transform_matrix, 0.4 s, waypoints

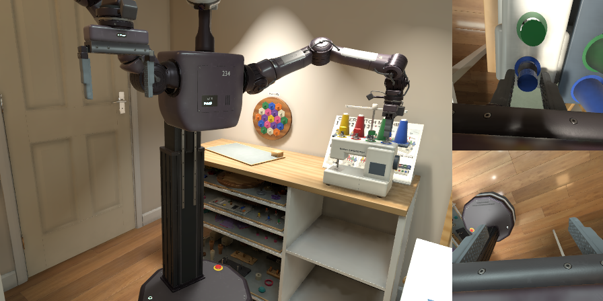R 399 -433 1201, 0 0 -100, 0 -100 0, 110. L 451 640 1017, 0 0 -100, -29 96 0, 34. Base. Camera 1029 -652 1251, -76 60 -25, 61 79 3
right matrix: 1.000 0.000 -0.002 0.399 0.000 -1.000 0.000 -0.433 -0.002 0.000 -1.000 1.201; gripper: 0.110
left matrix: -0.958 -0.287 0.001 0.451 -0.287 0.958 -0.002 0.640 0.000 -0.002 -1.000 1.017; gripper: 0.034
base: 0.000 0.000 0.000

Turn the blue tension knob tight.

right matrix: 1.000 0.000 -0.001 0.399 0.000 -1.000 0.001 -0.433 -0.001 -0.001 -1.000 1.201
left matrix: -0.958 -0.286 0.000 0.452 -0.286 0.958 -0.003 0.640 0.001 -0.003 -1.000 1.016; gripper: 0.031
